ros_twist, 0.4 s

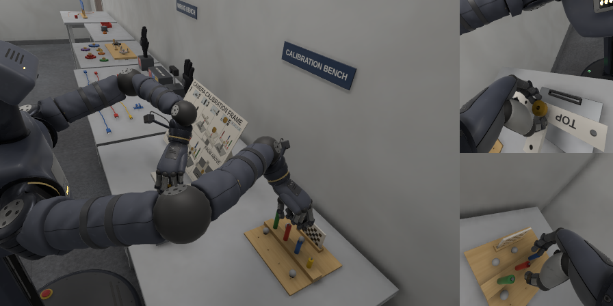R 650 -361 107, 0 1 -100, 50 -86 -1, 40, tips 15 20 124, 24 75 126, 6 75 126, -10 40 66, -22 39 60. L 383 -112 121, 0 1 -100, 66 75 1, 35, tips 15 -22 124, 24 -72 125, 6 -72 126, -10 -41 61, -22 -39 55. Base. Camera 192 -737 683, 44 70 -55, 87 -49 8

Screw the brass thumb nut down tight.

right_twist: {linear: {x: 0.000, y: 0.000, z: 0.000}, angular: {x: 0.00, y: 0.00, z: 0.00}}
right_gripper: {position: 0.040}
right_thumb: {thumb_x: 0.000, thumb_y: 0.000, thumb_z: 0.000}
right_index: {index_x: 0.000, index_y: 0.000, index_z: 0.000}
right_middle: {middle_x: 0.000, middle_y: 0.000, middle_z: 0.000}
right_ring: {ring_x: 0.000, ring_y: 0.000, ring_z: 0.000}
right_little: {little_x: 0.000, little_y: 0.000, little_z: 0.000}
left_twist: {linear: {x: 0.001, y: 0.000, z: 0.000}, angular: {x: -0.01, y: -0.01, z: 1.87}}
left_gripper: {position: 0.036}
left_thumb: {thumb_x: 0.000, thumb_y: 0.003, thumb_z: 0.000}
left_index: {index_x: 0.000, index_y: 0.000, index_z: 0.000}
left_middle: {middle_x: 0.000, middle_y: 0.000, middle_z: 0.000}
left_ring: {ring_x: 0.000, ring_y: 0.001, ring_z: 0.007}
left_little: {little_x: -0.001, little_y: -0.002, little_z: 0.006}
cmd_vel: {linear: {x: 0.000, y: 0.000}, angular: {z: 0.000}}
